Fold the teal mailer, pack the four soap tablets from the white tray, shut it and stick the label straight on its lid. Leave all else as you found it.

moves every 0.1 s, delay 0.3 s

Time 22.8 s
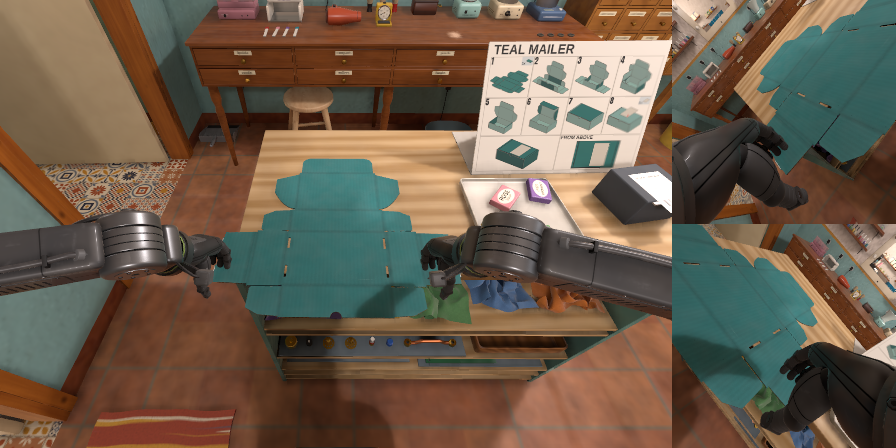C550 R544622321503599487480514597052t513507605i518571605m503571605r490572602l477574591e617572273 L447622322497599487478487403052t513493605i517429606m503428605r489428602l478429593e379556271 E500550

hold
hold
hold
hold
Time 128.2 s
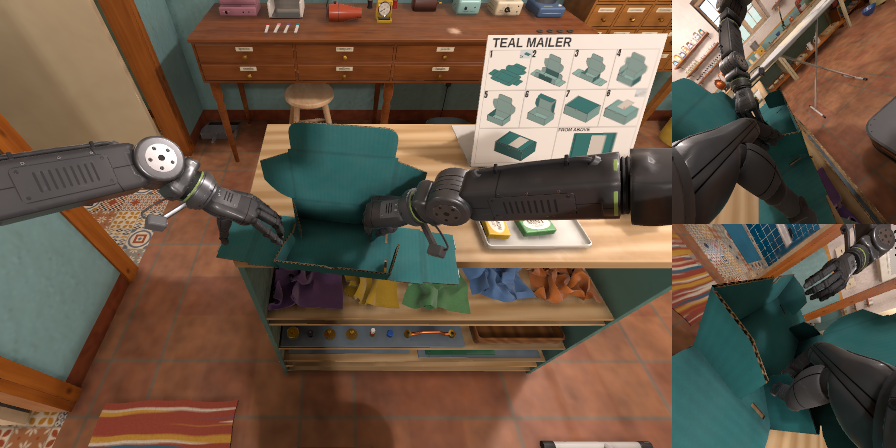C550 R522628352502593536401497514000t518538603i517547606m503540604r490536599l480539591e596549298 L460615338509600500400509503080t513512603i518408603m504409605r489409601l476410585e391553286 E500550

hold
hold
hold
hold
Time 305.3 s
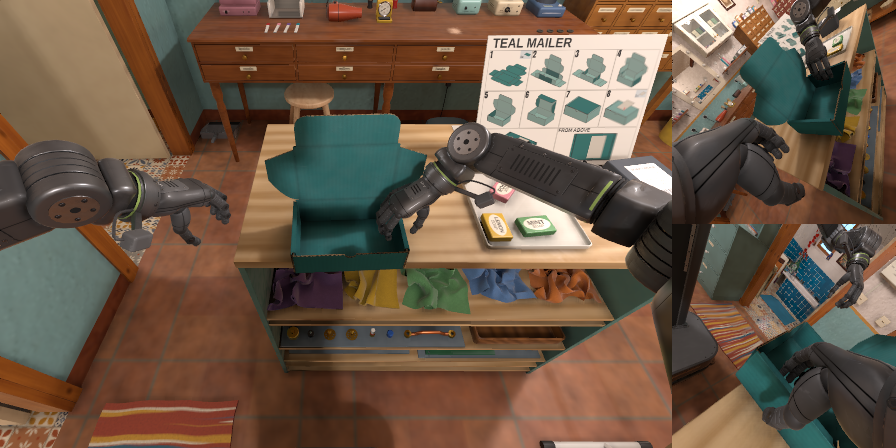C550 R533623347493600498404493472042t513512604i517567605m503567606r489567602l477568592e596568296 L450598329505600506439507421041t512488604i518434606m503434605r489433602l477432592e375554261 E500550

Ri500495500m500494500r500495500l500497500
Rt500504500i500494500m500494500r500495500l500497500
Rt500504500i500495500m500494500r500495500l500497500
Rt500504500i500494500m500494500r500495500l500497500
Rt499504500i500494500m500494500r500495500l500496500
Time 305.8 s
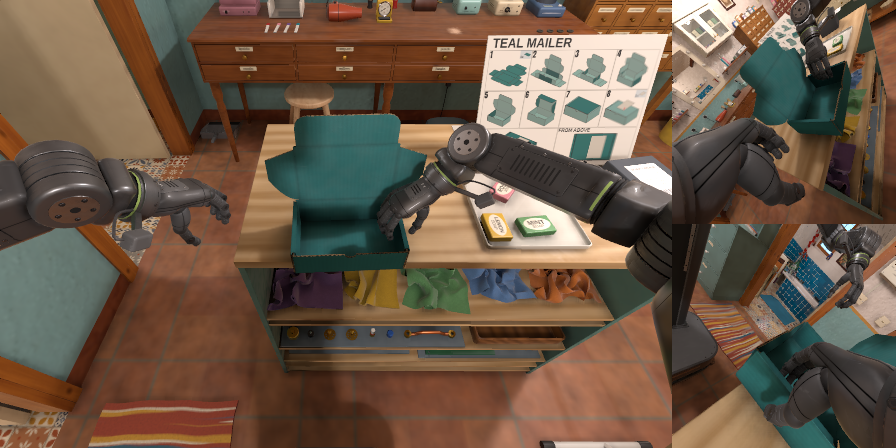C550 R533623347493600498404493472034t513516604i517562605m503562606r489562602l477565592e596568296 L450598329505600506439507421041t512488604i518434606m503434605r489433602l477432592e375554261 E500550

Rt499504500i500494500m500494500r500495500
Rt500505500i500494500m500494500r500495500l500496500
Rt500505500i500494500m500494500r500495500l500495500
Rt500505500i500494500m500494500r500495500l500495500
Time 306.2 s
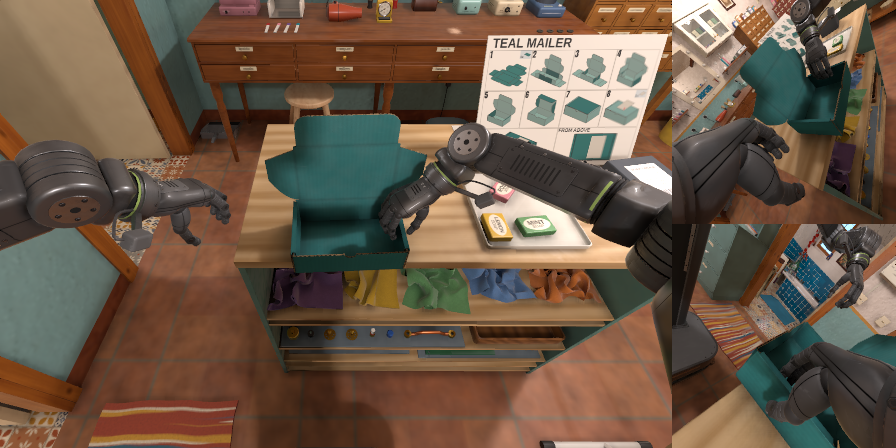C550 R533623347493600498404493472023t513520605i517556606m503555606r489557602l477562592e596568296 L450598329505600506439507421041t512488604i518434606m503434605r489433602l477432592e375554261 E500550

Rt500505500i500493500m500494500r500495500l500494500
Rt500503500i500498500m500495500r500495500l500494500
Rt501510497i500493497m500498498r500492500l500490500
Rt502520492i499488494m501496496l500490500
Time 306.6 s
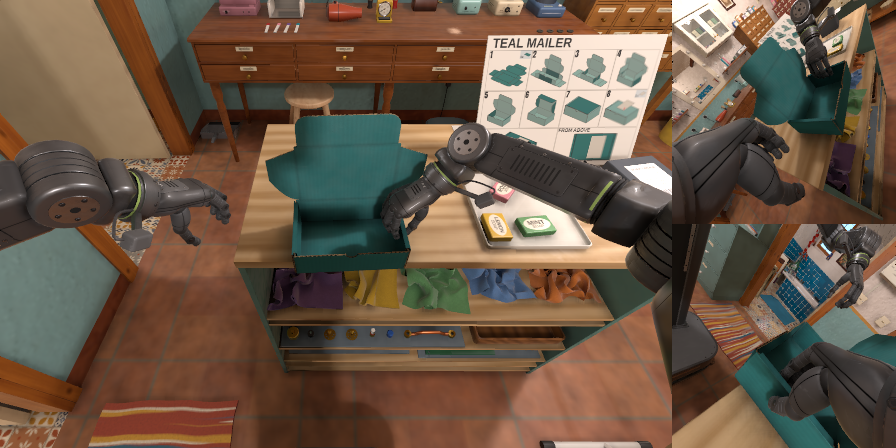C550 R533623347493600498404493472009t513526605i518548606m503547606r489550602l477556592e596568296 L450598329505600506439507421041t512488604i518434606m503434605r489433602l477432592e375554261 E500550

Rt503528487i499486492m501495496
Rt503526488
Rt502525489i499483492m500492497r501495497l500497499
Rr501494497
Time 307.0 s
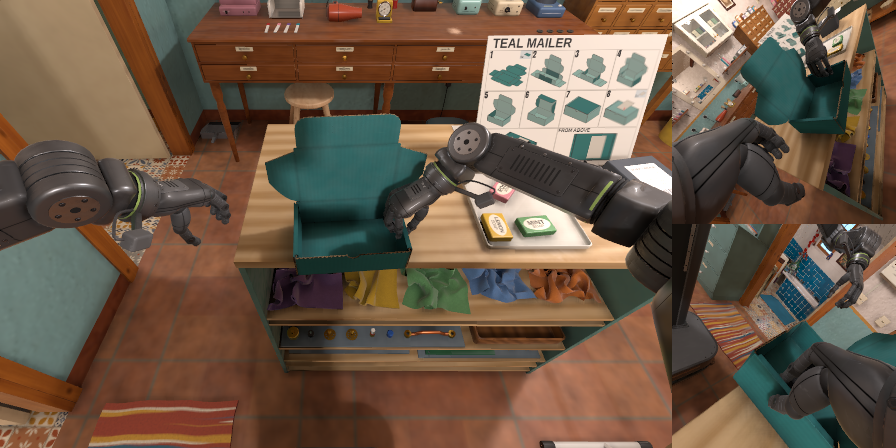C550 R533623347493600498404493472005t513527605i518546607m503544605r489542603l476545592e596568296 L450598329505600506439507421041t512488604i518434606m503434605r489433602l477432592e375554261 E500550

hold
Rr501497499
hold
hold
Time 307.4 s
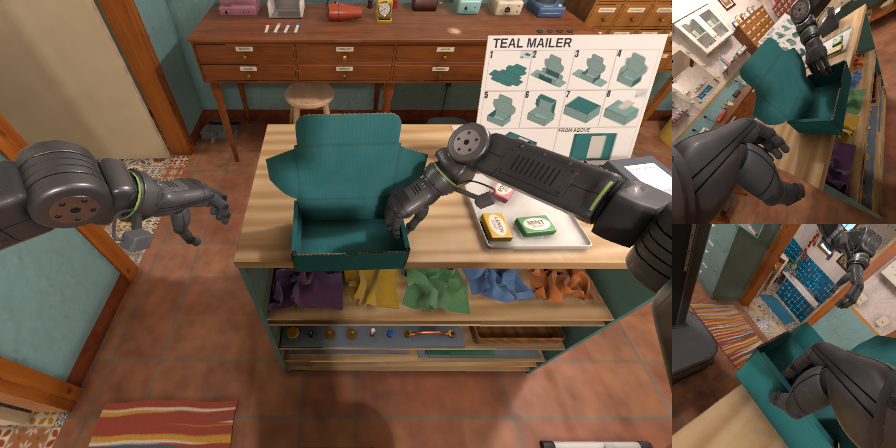C550 R533623347493600498404493472003t513529604i515547606m503544605r489540602l477541592e596568296 L450598329505600506439507421041t512488604i518434606m503434605r489433602l477432592e375554261 E500550

R501499491500512500500t501525489i502481492m501494497
R502498483500523500500e528493480
R501498477500533500500e537490472
R499498474501538500500e536487471
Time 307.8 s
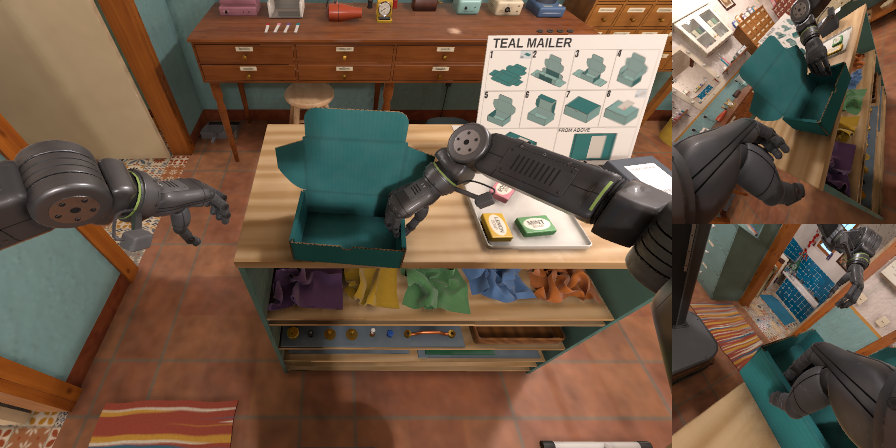C550 R533623347493600498404493472003t514529604i514547606m503543605r490539602l476540591e596568296 L450598329505600506439507421041t512488604i518434606m503434605r489433602l477432592e375554261 E500550

R495499474500539501500t499526488i498483492e531486473
R492499475500540501500
R488499478500539501500
R485499479500539501500i497485493r501495498l501499500
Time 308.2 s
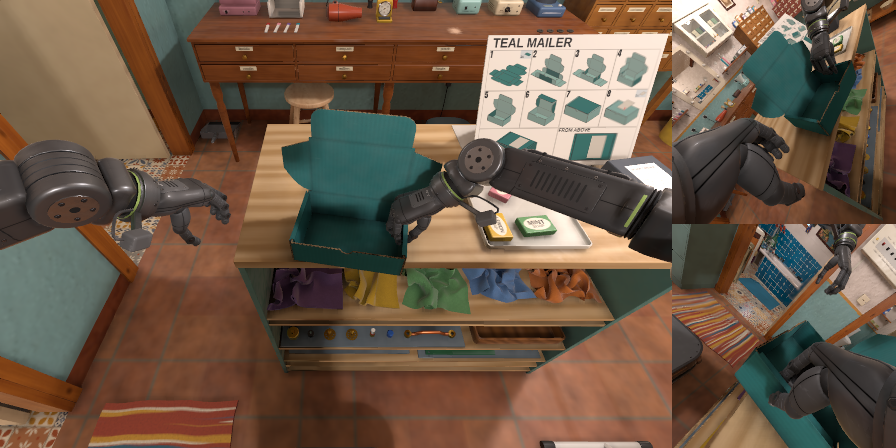C550 R533623342494600500400494499004t514528604i518546606m503543605r490540602l476540591e605565289 L450598329505600506439507421041t512488604i518434606m503434605r489433602l477432592e375554261 E500550

R481499481500539502500
R479498482500539502500
R477498485501540502500
R476498488501541501500i502483492m501494497
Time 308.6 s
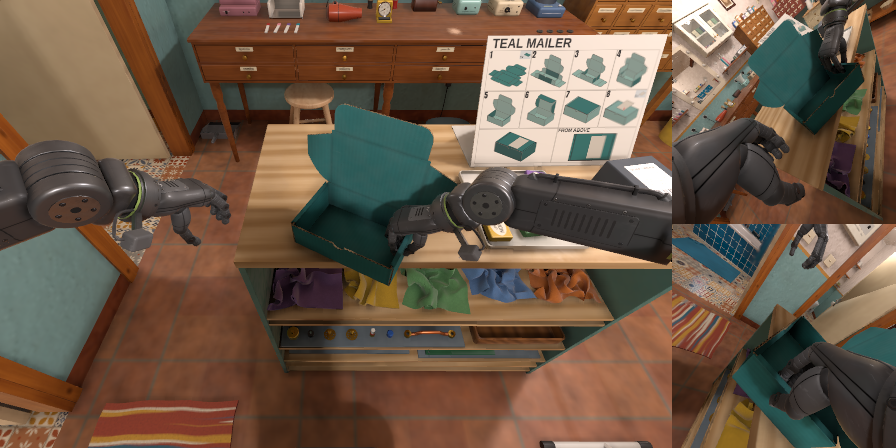C550 R530623336496600503408495540004t513528604i518545606m503543605r489541603l476541592e611561283 L450598329505600506439507421041t512488604i518434606m503434605r489433602l477432592e375554261 E500550

R475498492502541501500
R474498494502541501500
R473498497502541501500i499485493e460523529
R472498500501541501500e452508537
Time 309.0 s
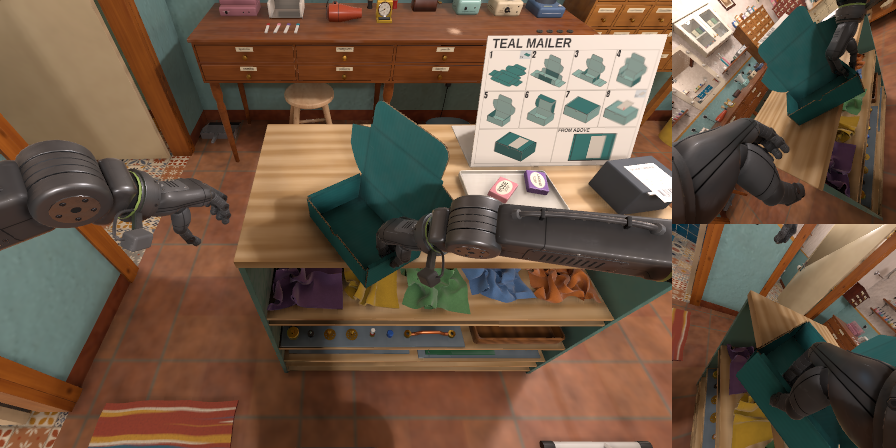C550 R524623331497600504432495573004t512528604i515546606m503543605r490540603l477539591e610565284 L450598330505600506439507421041t512488604i518434606m503434605r489433602l477432592e375554261 E500550

R471499503500540501500e439467551
R474499506501538500500e428432555
R484498507501529499500e438429543
hold
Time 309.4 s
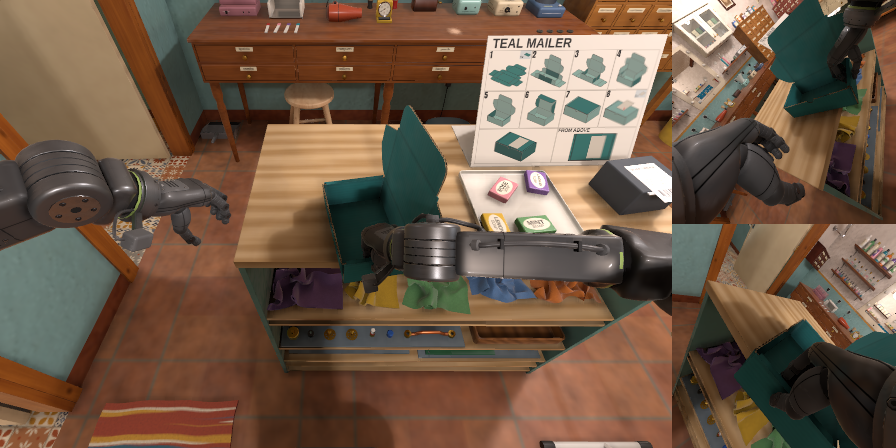C550 R516623329498600506468494594004t513528604i516546606m504544605r490541603l477540592e599572292 L450598329504600506439507421041t512488604i518434606m503434605r489433602l477432592e375554261 E500550

hold
R503498501
L502499499
hold
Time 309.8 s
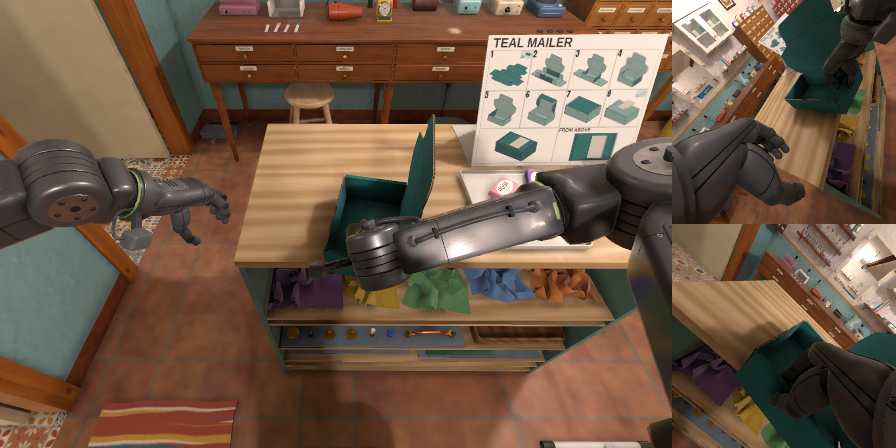C550 R509622331499600507500493600004t513528604i516546606m504544605r490541603l477540591e582554305 L450598329505600505439507421041t512488604i518434606m503434605r489433602l477432592e376554261 E500550

Rt500520492i501487494m500496498
Rt500507498i501496498m500499499r500499499
Rt500499500i499500500m500501500r500501500l500501500
Ri499501500m500501500r500502500l500502500
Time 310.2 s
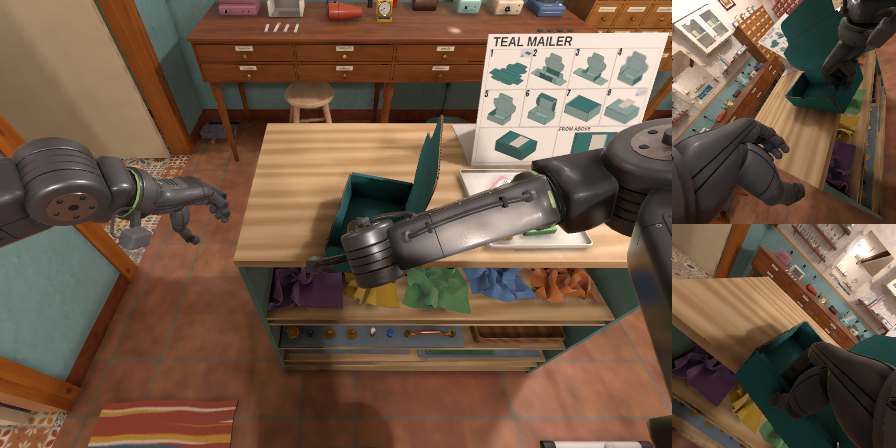C550 R509622331500600507503493600004t513528604i516546606m504544605r490541603l477540591e580552306 L450597329505600506439507421041t512488604i518434606m503434605r489433602l477432592e375554261 E500550

Rt499499500i499501500m500502500r500502500l500503500
Rt500498500i499502500m500502500r500503500l500503500
Rt500495500i499507500m500507500r500507500l499507500
Rt500491500i500511500m500513500r500516500l499514501
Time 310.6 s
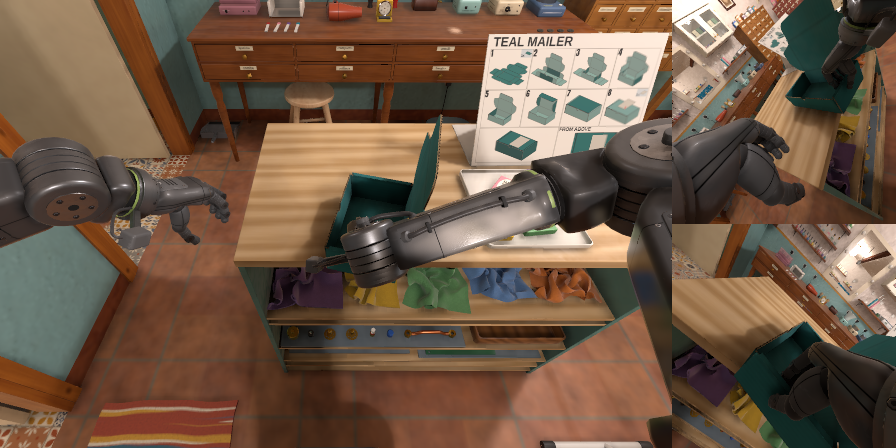C550 R510622332500600507503493600007t513526605i516548606m503545605r489542603l477540591e580552306 L450597329505600506439507421041t512488604i518434606m503434605r489433602l477432592e376554261 E500550

Rt500487500i501515500m500515500r500520500l500521501
Ri502512500m500514500r500514499l500518500
Rt500495500r500509499l500512499
Ri501503499
